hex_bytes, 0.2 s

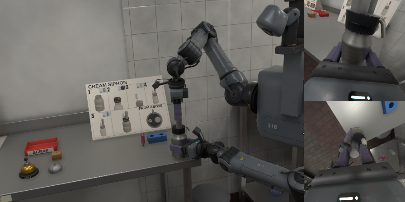R 75 460 1198, 0 100 0, 10 0 100, 36. L 73 605 1216, -67 14 73, 73 0 68, 70. Base. Camera 1504, -2 31 95, 100 8 0

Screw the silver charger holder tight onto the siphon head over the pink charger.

7FE8007F781280B5F3FFF8008008008008008005CF800800800
